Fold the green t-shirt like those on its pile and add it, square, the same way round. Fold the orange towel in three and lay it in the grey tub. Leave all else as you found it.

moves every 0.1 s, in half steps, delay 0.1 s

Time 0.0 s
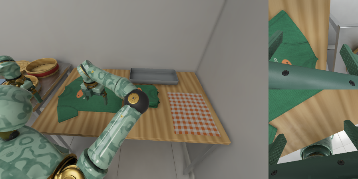C543 R448637371500600499595500469110e504585325 L358631369500600499405500531110e291604367

hold
B501497506
B505489520
R501500498 L501498498 B510479537
B514471551
B515467558
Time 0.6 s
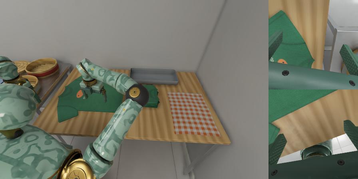C543 R446637376500600499597500477110e505585332 L356631367500600499403500523110e290604362

B515468558
B513472551
B510479537
R498498499 L498500499 B505489519
hold
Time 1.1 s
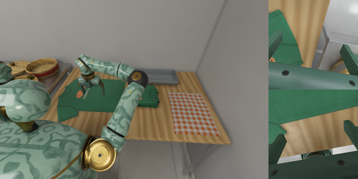C543 R440637387500600499600500495110e506585357 L354631362500600499400500505110e289604343

hold
hold
hold
hold
hold
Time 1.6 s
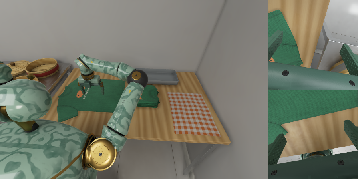C543 R439637387500600499600500495110e506585358 L353631362500600499400500505110e289604342

R504500500500506500500 L502502504500494500500
R510504503500512500494 L505506512500488500494
R513508505500518500500 L507510520500482500500
R517510507500524500495 L508512526500476500490
R522512510500530500500 L511516529500470500500
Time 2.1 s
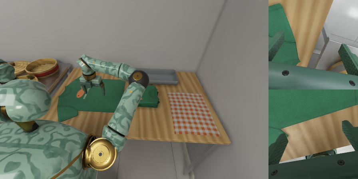C543 R441638388500600499599500484099e507586357 L354633365500600499400500494099e290604344

R526514511500536500494 L513520533502466501495
R526516511500536500500 L512520535502464501500
R526514511500536500495 L511518537503464499494
R526514511503536499500 L512520535501464498500
R524514510503534499495 L512520535500464500495
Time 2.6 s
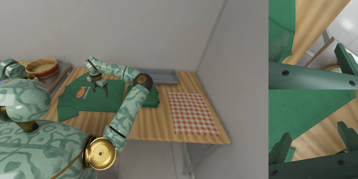C543 R449643392500600499587500452088e512589357 L358639375500600499408500461088e294607350

R526514511500536500500 L511518537502464501500
R525514512500536500494 L512518535503464499495
R525514512500534500500 L512518535501466498500
R526514511500536500495 L512520535500466500494
R526514511500536500500 L512520535502464501500
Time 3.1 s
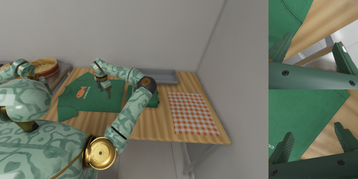C543 R456647395500600499566500425072e516592355 L361644385500600499427500432072e298611355

R526514511500536500495 L513518538502464501495
R525514512502536501500 L512518535503464499500
R525514512502536501494 L512518535503464499495
R524514510500534500500 L512518535500466500500
R526514511500534500495 L512520535500466500494
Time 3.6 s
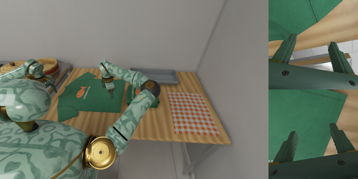C543 R463651399499600500536500407061e521596354 L365650396500600500455500411062e303614361

R526514511501536498500 L511520537503464499500
R524514510501536498496 L512518535503464499496e522522518
R523512509500532500500 L511516532502468501500e522520518
R520512509500526500500 L509514528502474501500
R515508506500520500500 L507510520500480500500
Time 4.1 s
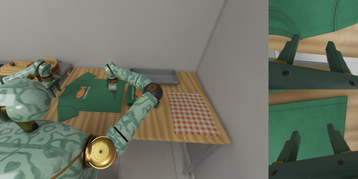C543 R470656402500600500504500400052e524600353 L368655406500600500486500401052e309619366

R510504503500514500500 L505506512501486498500
R504500500500508500500
R501500498500502500497
R501500498500500500497
R501498498500500500497 L500498500
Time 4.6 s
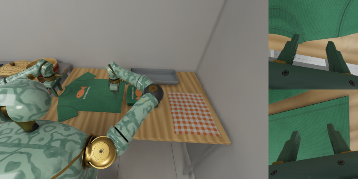C543 R472657403500600500495500400049e524601353 L369657408500600500494500400052e311620368

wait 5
R499498497 L499498497
hold
hold
hold
R504512498 L498512496
R506526497 L494526494
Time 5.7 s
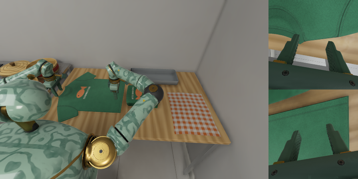C543 R472657402500600500495500400049e525601352 L369657408500600500494500400052e311620368

R511538497 L492538493
R513544498 L493544491
R511544497 L495544493
R506538497 L496540495
R504532498 L498534496
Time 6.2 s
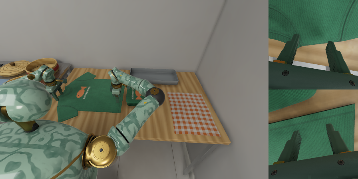C543 R475667402500600499495499400049e527606352 L367667407500600500494500400052e309627366

R501526498 L498526499
R500518500 L498518499
R498510499 L498510499
R498504499 L501504498500500500497
hold
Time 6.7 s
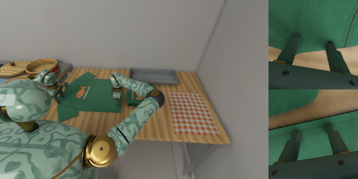C543 R475674402500600499495499400049e527610352 L367673406500600500494500400052e308630365

hold
hold
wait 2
R500502500
R500506500
hold
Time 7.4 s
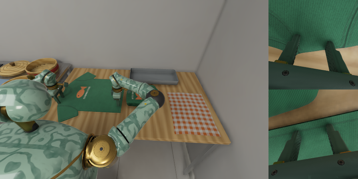C543 R475674402500600500495500400049e527610352 L367673406500600500494500400049e308630365

R501502498
hold
hold
R500502500500500500492 L498504499499500502492
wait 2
L500504500
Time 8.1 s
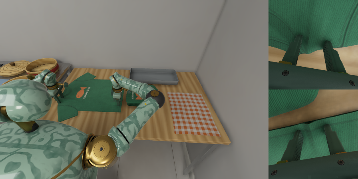C543 R475675402500600500495500400041e528610352 L367673406500600500494500400042e308630365

R501502498500500500493 L500504500500500500493
hold
R500502500
R500502500500500500492 L500504500500500500492
hold
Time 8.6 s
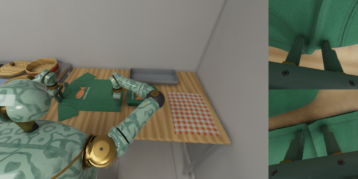C543 R475675402500600500495500400034e528610352 L367673406500600500494500400035e308630365

hold
R500502500501500498494 L499504497500500500493
hold
hold
hold
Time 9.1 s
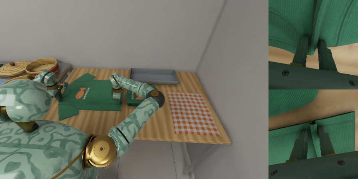C543 R475675402500600500495500400021e528610352 L367673406501600500494500400020e308630365

R501502498500500500490 L500504500499500502491
R501502498500500500490
R500502500500500500503
hold
R501502498500500500494 L498504499500500500494
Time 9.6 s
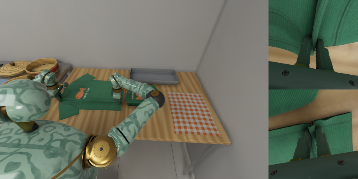C543 R475675402500600501495501400014e528610352 L367673406500600500494500400012e308630365

R501502498500500500493 L498504499500500500494
R500502500498500499495
hold
hold
L499504497500500500490
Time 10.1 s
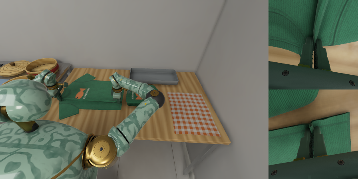C543 R475675402500600500494500400004e527610352 L367673406500600500494500400005e308630365

hold
hold
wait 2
R499492497502500501500 L498494499
R499480497 L499482497502498501500
R500466496504500500500 L499466497504498500500
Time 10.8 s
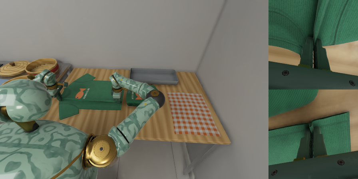C543 R475673402500600501494501400004e528610352 L367673406500600501494501400004e308630365

R500452493507500500500 L500452496507500500500
R500442493507500500500 L501440494507500500500e498476499
R501438491507500500500 L500434493507500500500
R501434491510500499500 L500434493509500501500
R499434490510500499500 L501436491510500499500
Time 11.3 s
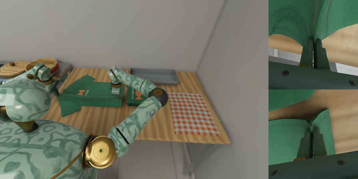C543 R475659400500600508494508400004e529604349 L367658405501600508495508400004e307624364

R500434488512500500500 L500434488512500500500
R501436487514500499500 L498432487513500501500
R500434484514500499500 L501432487514500499500
R498434483513500498500 L499434486514500499500
R498436483513500498500 L498434483514500499500
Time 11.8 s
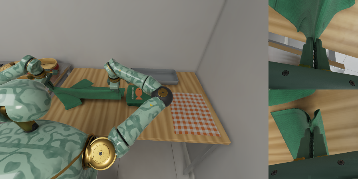C543 R475640397501598520495520402004e532596343 L367639402501598520495520402004e305613363

R499436481514500499500 L499434481514500499500
R499436478514500499500 L499436478514500499500
R498436476514500499500 L500436477514500499500
R498436476514500499500 L498436476514500499500
R501438475514500499500 L499438474514500499500e493456480
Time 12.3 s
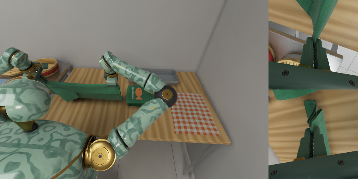C543 R474622392501594533495533406004e533589336 L366622397502594534495534406004e304603359

R499440474514500499500 L499440474514500499500e493452473
R497442473514500499500 L497440473514500499500
R498442468515500497500e501486482 L498440468514500499500
R499442467514500499500e502496489 L499442467514500499500
R500442465514500499500e501494491 L500440465513500498500
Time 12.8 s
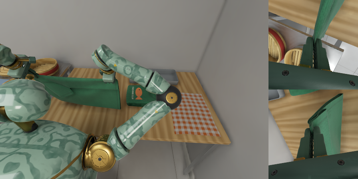C543 R474606384502588547496547412004e534583330 L366605389502589546495546412004e302592353

R498442460514500499500e498490492 L499440458513500498500
R497446454513500498500e499486486 L497444454514500499500
R498450455513500498500e499482478 L498448455513500501500
R498456455514502499500e499486481 L498456455513500501500
R499462451514500499500e497488485 L499462451514500499500
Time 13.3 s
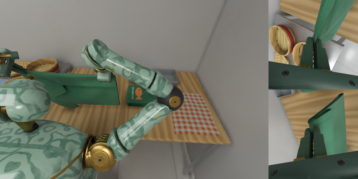C543 R473591372503581558496558419004e534580326 L365590377503582558495558418004e302583346

R496468447512500500500 L496468447513500498500
R496474444510500499500 L496472444510500499500
R498478441510500499500 L497476442509500501500
R499480439510500499500 L497478438510500499500
R498484443507500500500e499488481 L498484441510500499500
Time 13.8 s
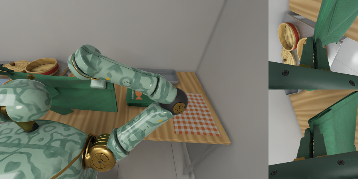C543 R473583357503574567496567426004e534577320 L365582362504575566496567425004e301577338

R497490450507500500500e498492492 L497488450507500500500
R497494461 L497494461504500500500
R499496474503500499500 L499496474
R499498486 L499498486
hold
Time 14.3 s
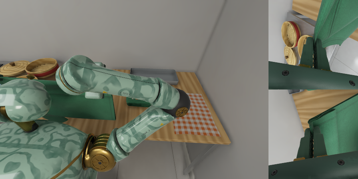C543 R472581346504571571497571429004e534574316 L364580351504571570496570429004e300573332

hold
L500498500
hold
hold
hold
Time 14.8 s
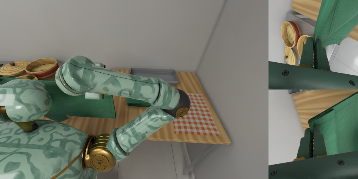C543 R472581346504571570497570429004e534574315 L364580351504571570496570429004e300573332

hold
hold
hold
hold
hold
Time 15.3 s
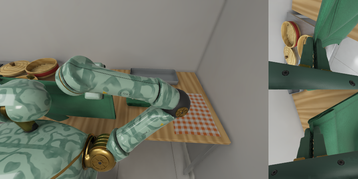C543 R472581346504571570497570429004e534574315 L364580351504571570496570429004e300573332

hold
hold
hold
hold
hold
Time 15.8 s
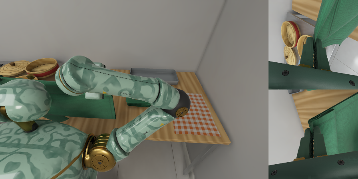C543 R472581346504571570497570429004e534574315 L364580351504571570496570429004e300573332

hold
hold
hold
hold
hold
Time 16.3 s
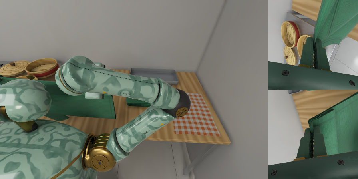C543 R472581346504571570497570429004e534574315 L364580351504571570496570429004e300573332

hold
hold
hold
R499506502497500501500 L501506503497500501500
R500516507493500500500 L500516507493500500500
R501526514486500501500 L501528514487500499500
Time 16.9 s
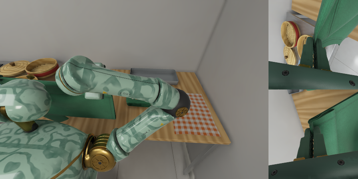C543 R472581346503572570497570428004e534574316 L364580351504572569496570428004e300573333

R501534522483502502500 L501536522483498502500
R501540531483502502500 L502542529483500502500
R502546536486500501500 L502546536486500501500
R502546540487498499500 L502546540486500501500
R503544543486500501500 L503544543486500501500
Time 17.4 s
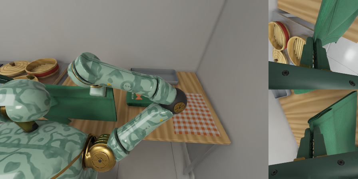C543 R472592353503581558495558419004e535580323 L364591358503581558496558419004e300579340

R503544546487500502500 L502544545488500500500
R504544549488500500500 L502546548488500500500
R502542548488500500500 L501544549488500500500
R502542548487500502500 L501544549487500502500
R502542548487500502500 L502544548487500502500
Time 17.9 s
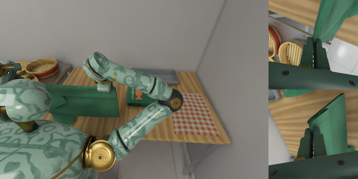C543 R473605367503588547495547412004e536587330 L365604372502588547495547412004e299588347

R502542548488500500500 L502544548488500500500
R502544548488500500500 L502544548489500498500
R503542546490500501500 L502544545491500499500
R503542546493500500500 L502544545490500501500
R503542546493500500500 L503542546490500501500
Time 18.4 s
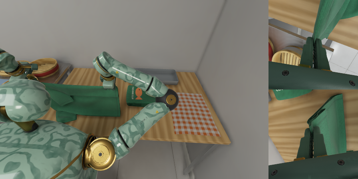C543 R474617381502593536495536407004e535594337 L366617385502593537495537407004e300596353

R502542545490500501500 L503542546493500500500
R502542545490500501500 L502542545493500500500
R503542546491500499500 L501542547490500501500
R502540548491500499500 L501544547490500501500
R502542548492500502500 L502544545491500499500
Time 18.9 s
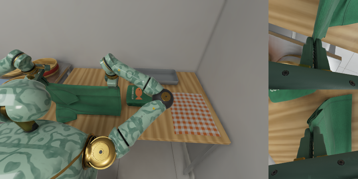C543 R475630394502596527495527404004e533599343 L367629399501596527495527404004e303603358

R502542545492500502500e485524526 L502542545491500499500
R502540545491500499500e481524528 L503540546492500502500
R502540548491500499500 L502542548492500502500
R502540548493500500500 L501540547493500500500
R502540548493500500500 L501540547493500500500
